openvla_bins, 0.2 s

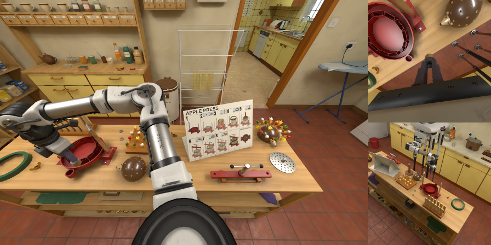R -462 146 503, 0 73 69, 94 24 -25, 12. Base. Head 0 44. Camera 664, 0 -72 -69

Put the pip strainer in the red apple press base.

88 134 135 128 117 116 16 128 128 128 128 128
